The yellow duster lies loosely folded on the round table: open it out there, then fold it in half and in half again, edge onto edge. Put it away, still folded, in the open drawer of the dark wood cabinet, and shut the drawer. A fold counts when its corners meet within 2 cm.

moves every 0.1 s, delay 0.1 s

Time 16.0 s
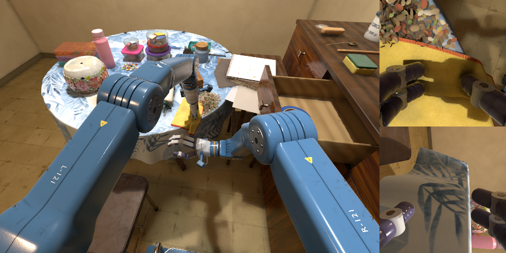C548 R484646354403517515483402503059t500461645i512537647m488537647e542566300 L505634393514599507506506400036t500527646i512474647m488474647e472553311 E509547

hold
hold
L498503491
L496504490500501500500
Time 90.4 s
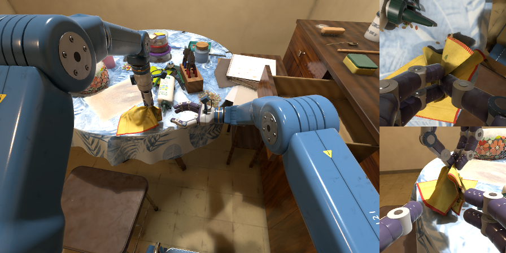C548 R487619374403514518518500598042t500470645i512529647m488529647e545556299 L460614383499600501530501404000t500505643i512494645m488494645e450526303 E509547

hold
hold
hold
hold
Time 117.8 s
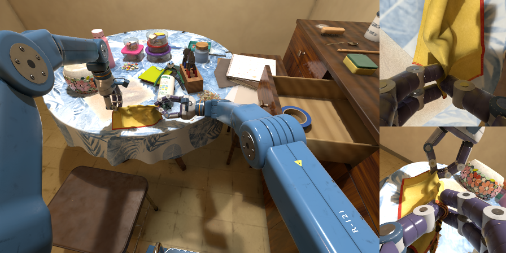C548 R470615383402509518510446583000t500494647i512505648m488506648e539568300 L424619387500600500495500400000t500505643i512493645m488493645e427532305 E509547

R501492494499500502500 L492475492t500492496
R499494493499500502500 L495485494
L497494495t500491496
hold
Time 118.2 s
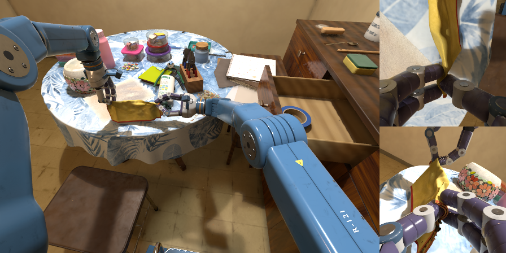C548 R470613383402507518512447584000t500494647i512505648m488506648e539568300 L422611385500600501496501400000t500506643i512493645m488493645e425529303 E509547

L499499497500499501500
Lm500508497
hold
R500497493
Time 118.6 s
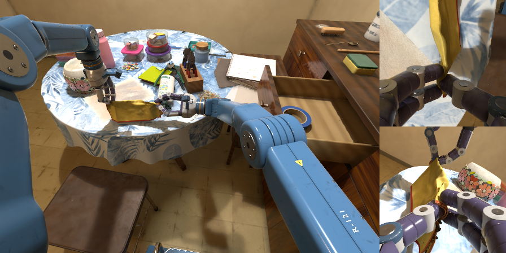C548 R470613383402507518512448584000t500494647i512505648m488506648e539568300 L422611385499600500497500400000t500505643i512493646m488493645e425529303 E509547

Li500510496
hold
hold
hold
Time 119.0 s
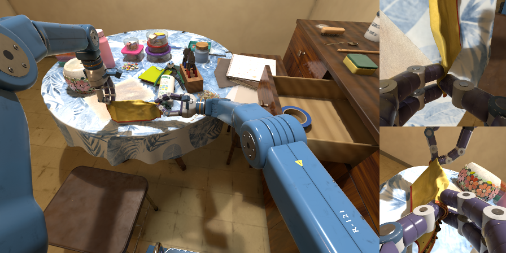C548 R470613383402507518512448584000t500494647i512505648m488506648e539568300 L422611385499600500497500400000t500506643i512493646m488493645e426529303 E509547

hold
hold
hold
hold
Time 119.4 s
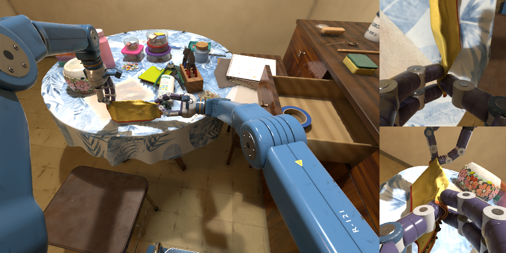C548 R470613383402507518512448584000t500494647i512505648m488506648e539568300 L422611385499600500497500400000t500506643i512493646m488493645e426529303 E509547

hold
hold
hold
hold
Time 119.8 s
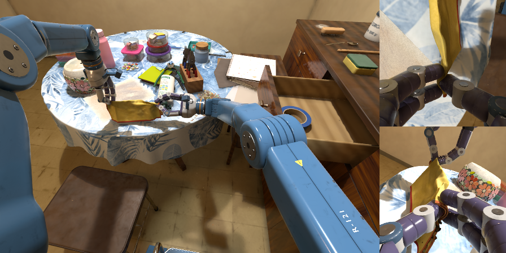C548 R470613383402507518512448584000t500494647i512505648m488506648e539568300 L422611385499600500497500400000t500506643i512493646m488493645e426529303 E509547

hold
hold
hold
hold
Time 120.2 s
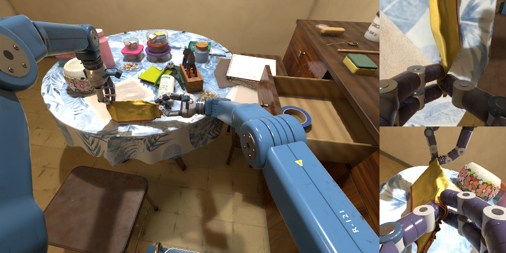C548 R470613383402507518512448584000t500494647i512505648m488506648e539568300 L422611385499600500497500400000t500506643i512493646m488493645e426529303 E509547

hold
hold
hold
hold
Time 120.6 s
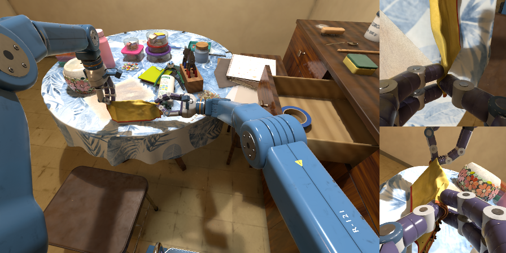C548 R470613383402507518512448584000t500494647i512505648m488506648e539568300 L422611385499600500497500400000t500506643i512493646m488493645e426529303 E509547

hold
hold
hold
hold
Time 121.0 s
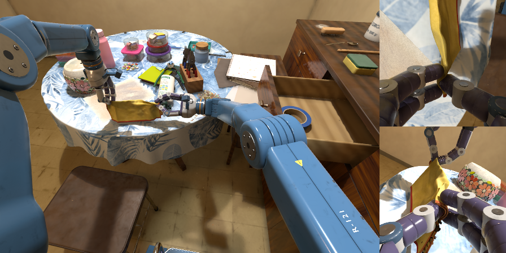C548 R470613383402507518512448584000t500494647i512505648m488506648e539568300 L422611385499600500497500400000t500506643i512493646m488493645e426529303 E509547

hold
hold
hold
hold
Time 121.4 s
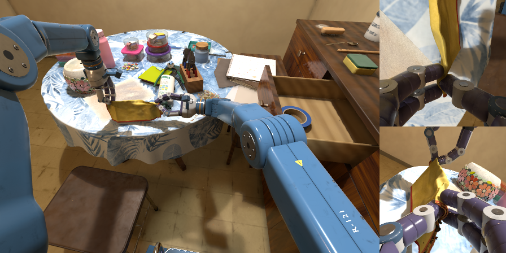C548 R470613383402507518512448584000t500494647i512505648m488506648e539568300 L422611385499600500497500400000t500506643i512493646m488493645e426529303 E509547

hold
hold
hold
hold
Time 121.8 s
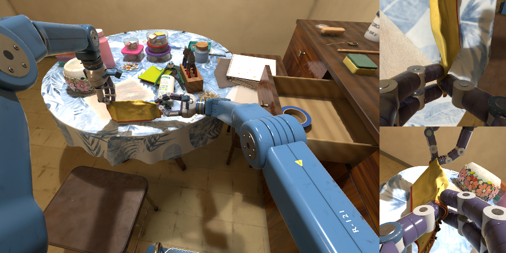C548 R470613383402507518512448584000t500494647i512505648m488506648e539568300 L422611385499600500497500400000t500506643i512493646m488493645e426529303 E509547

hold
hold
hold
hold
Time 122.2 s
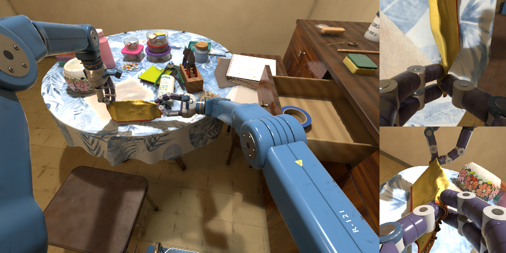C548 R470613383402507518512448584000t500494647i512505648m488506648e539568300 L422611385499600500497500400000t500506643i512493646m488493645e426529303 E509547

hold
hold
hold
hold
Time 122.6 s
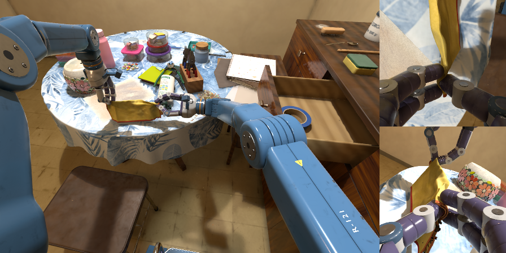C548 R470613383402507518512448584000t500494647i512505648m488506648e539568300 L422611385499600500497500400000t500506643i512493646m488493645e426529303 E509547

hold
hold
hold
hold
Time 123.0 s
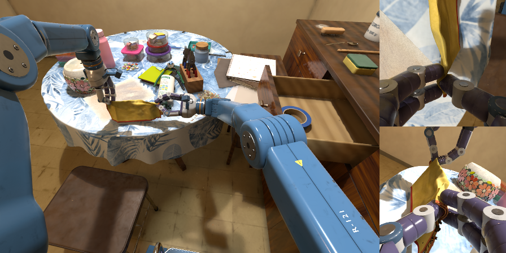C548 R470613383402507518512448584000t500494647i512505648m488506648e539568300 L422611385499600500497500400000t500506643i512493646m488493645e426529303 E509547

hold
hold
hold
hold
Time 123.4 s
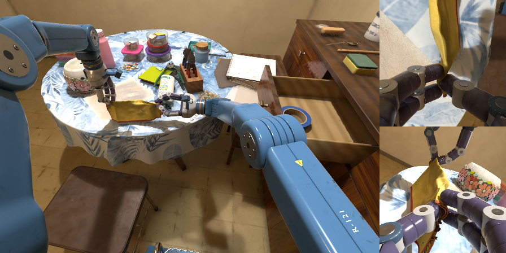C548 R470613383402507518512448584000t500494647i512505648m488506648e539568300 L422611385499600500497500400000t500506643i512493646m488493645e426529303 E509547

hold
hold
hold
hold
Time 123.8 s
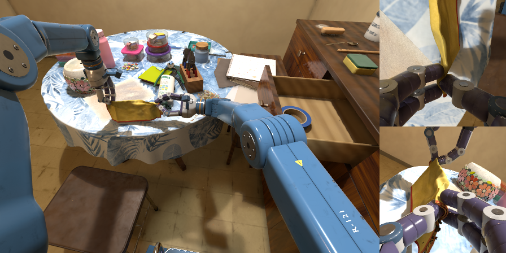C548 R470613383402507518512448584000t500494647i512505648m488506648e539568300 L422611385499600500497500400000t500506643i512493646m488493645e426529303 E509547

hold
hold
hold
hold
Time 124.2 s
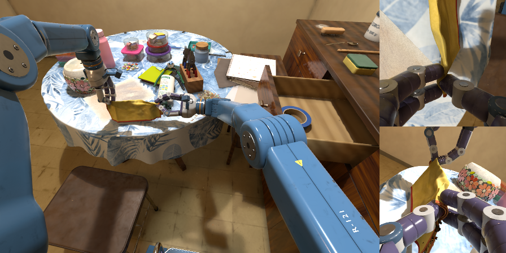C548 R470613383402507518512448584000t500494647i512505648m488506648e539568300 L422611385499600500497500400000t500506643i512493646m488493645e426529303 E509547

hold
hold
hold
hold
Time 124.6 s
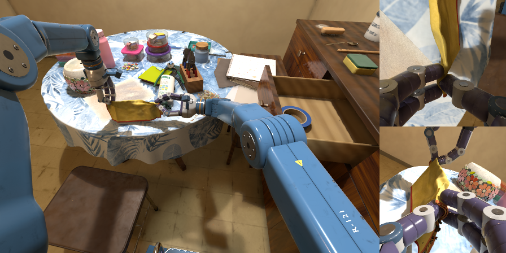C548 R470613383402507518512448584000t500494647i512505648m488506648e539568300 L422611385499600500497500400000t500506643i512493646m488493645e426529303 E509547

hold
hold
R499496498500502500500 L499498503
R499495503500505500500 L498497510500500500500
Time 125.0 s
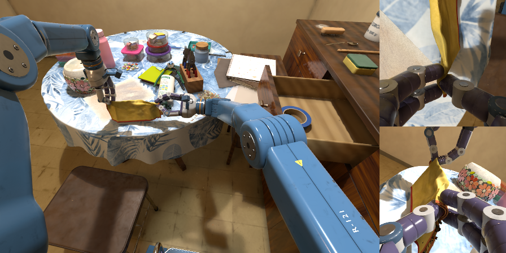C548 R470613383402507518512448584000t500494647i512505648m488506648e539568300 L422611385499600500497500400000t500506643i512493646m488493645e426530303 E509547

R499495506500507501500 L498498514
R499495506500507501500 L498498512500501500500
R498496504501507501500 L498498508
R498497501501507501500 L499499503500500500500
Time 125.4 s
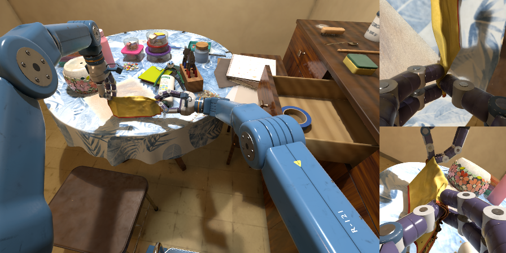C548 R470612389404506527520448583000t500494647i512505648m488506648e538569299 L421610392500600500496500400000t500506643i512493646m488493645e429539309 E509547

R499500494501503500500 L499503496
R500503488502499499500 L499507488
R500505482504496497500 L499509481502498500500
R500505479505495496500 L499509477
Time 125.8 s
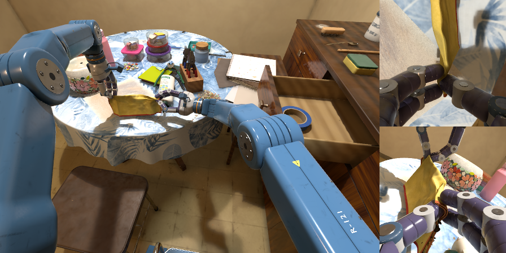C548 R470614389405506531523446581000t500494647i512505648m488506648e537567299 L421612393500600500496500400000t500506643i512493646m488493645e428537308 E509547

R500505477507494495500 L498508476503498500500
R499506478508493495500 L498508476503498500500
R499507479508492495500 L499510477503498500500
R500507479508492495500 L499511477503498501500
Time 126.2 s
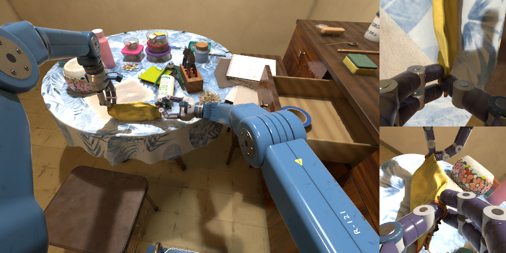C548 R470618382403510523511436576000t500494647i512505648m488506648e537565299 L421616384500600504498504400000t500506643i512493646m488493645e423527301 E509547

R500508479509492495500 L499511477
R500509479509492495500 L499511478502498500500
R500511480509492494500 L499513478502498500500
R500511481510492494500 L499514479502498500500
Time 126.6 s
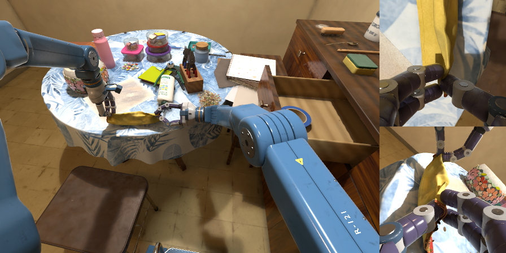C548 R470623376402516514498426568000t500494647i512505648m488506648e537565299 L421622376500600508501508400000t500506643i512493646m488493645e418523296 E509547

R499512481511491494500 L499515479502499500500
R499512481511491495500 L499515480502499500500
R500511483512491495500 L499514480502498500500
R500511484511492496500 L498512482
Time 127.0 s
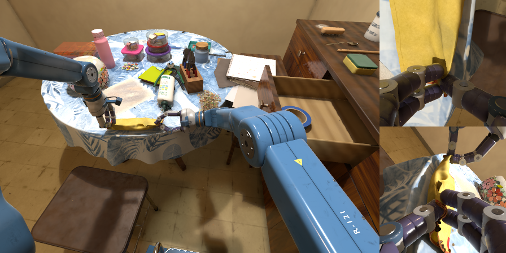C548 R470629370403522506484417554000t500494647i512505648m488505648e537566299 L421629369500599511502511401000t500506643i512493646m488493645e413522292 E509547

R500511484511492496500 L498512482
R499511484511493497500 L498512482500499500500
R499506488507495498500 L498507487
L498502493
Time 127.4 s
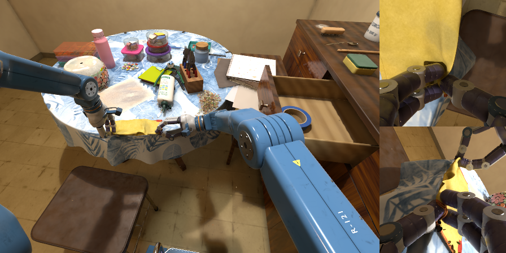C548 R470635365404527500475411538000t500494647i512505648m488505648e537567299 L421634363500599512504512401000t500506643i512493646m488493645e409523290 E509547

hold
hold
hold
hold
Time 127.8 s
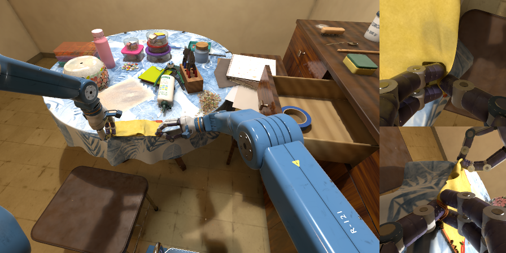C548 R470635365404527499474411538000t500494647i512505648m488505648e537568299 L421634363500599512504512401000t500506643i512493646m488493645e409523290 E509547

hold
hold
hold
hold
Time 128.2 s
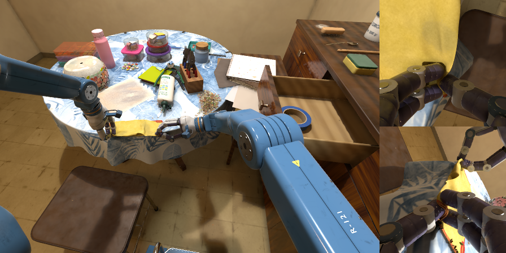C548 R470635365404527499474411538000t500494647i512505648m488505648e537567299 L421634363500599512504512401000t500506643i512493646m488493645e409523290 E509547

hold
hold
hold
hold
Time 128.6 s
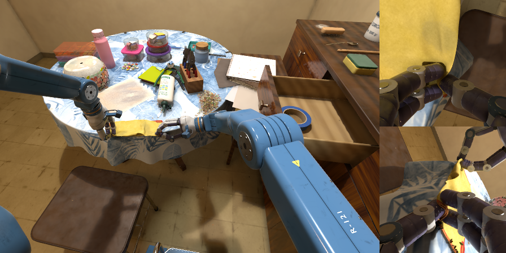C548 R470635365404528499474411538000t500494647i512505648m488505648e537567299 L421634363500599512504512401000t500506643i512493646m488493645e409523290 E509547

hold
hold
hold
hold
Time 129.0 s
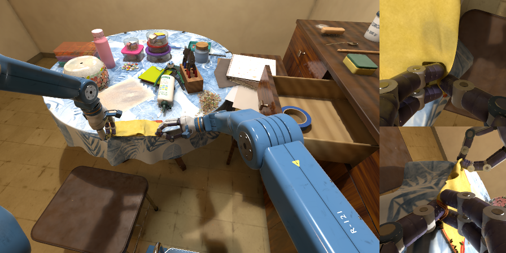C548 R470635365404528499474411538000t500494647i512505648m488505648e537567299 L421634363500599512504512401000t500506643i512493646m488493645e409523290 E509547

hold
hold
hold
hold
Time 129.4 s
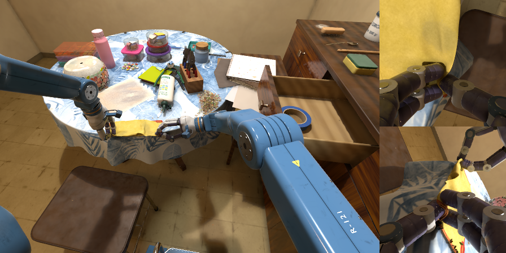C548 R470635365404528499474411538000t500494647i512505648m488505648e537567299 L421634363500599512504512401000t500506643i512493646m488493645e409523290 E509547

hold
hold
hold
hold
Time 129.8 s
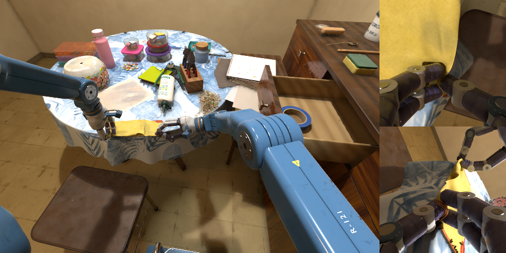C548 R470635365404528499474411538000t500494647i512505648m488505648e537567299 L421634363500599512504512401000t500506643i512493646m488493645e409523290 E509547

hold
hold
hold
hold
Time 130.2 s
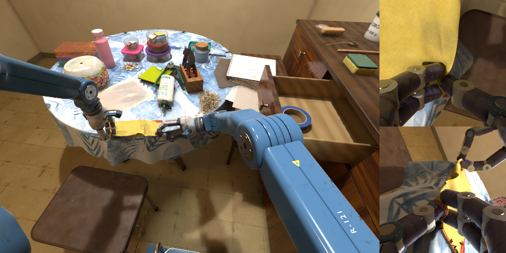C548 R470635365404528499474411538000t500494647i512505648m488505648e537567299 L421634363500599512504512401000t500506643i512493646m488493645e409523290 E509547

hold
hold
hold
hold
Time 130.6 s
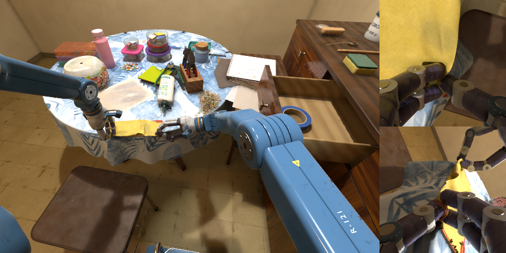C548 R470635365404528499474411538000t500494647i512505648m488505648e537567299 L421634363500599512504512401000t500506643i512493646m488493645e409523290 E509547

hold
L495498496
L492497496
Rt500514493i500490495m500490495 L493497496t500494497i500506497m500505498
